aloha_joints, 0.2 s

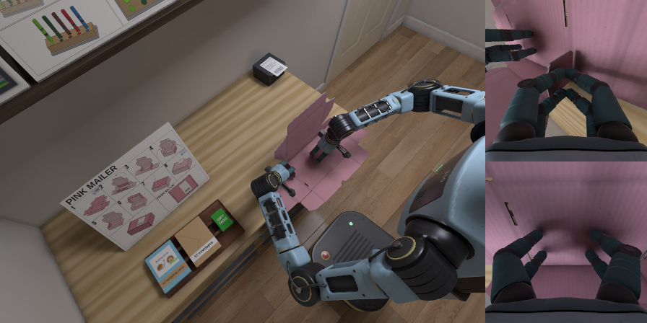R joints 51 28 -76 101 47 -88 -18, 437 -65 820, 15 -1 -99, 5 100 0, 67, tips 19 -41 130, 19 42 130, -19 40 131, -19 -40 131. L joints 22 35 -30 94 76 -71 -73, 485 111 849, 12 -67 -73, 14 74 -66, 0, tips 19 4 131, 19 -8 131, -19 -6 131, -19 6 132. Torso joints 719. Base. Camera 255 477 1774, 37 -27 -89, -71 -70 -8
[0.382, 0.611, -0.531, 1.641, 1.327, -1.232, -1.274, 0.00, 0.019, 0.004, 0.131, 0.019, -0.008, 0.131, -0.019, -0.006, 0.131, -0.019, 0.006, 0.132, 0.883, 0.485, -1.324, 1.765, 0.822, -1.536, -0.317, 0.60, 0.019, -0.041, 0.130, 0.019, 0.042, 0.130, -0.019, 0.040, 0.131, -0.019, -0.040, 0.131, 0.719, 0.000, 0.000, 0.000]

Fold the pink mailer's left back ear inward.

[0.381, 0.589, -0.618, 1.759, 1.151, -1.223, -1.099, 0.00, 0.019, 0.001, 0.130, 0.019, -0.004, 0.129, -0.019, -0.001, 0.129, -0.019, 0.000, 0.129, 0.873, 0.482, -1.337, 1.756, 0.804, -1.524, -0.311, 0.46, 0.020, -0.037, 0.132, 0.019, 0.036, 0.132, -0.019, 0.040, 0.131, -0.019, -0.039, 0.131, 0.718, 0.000, 0.000, 0.000]
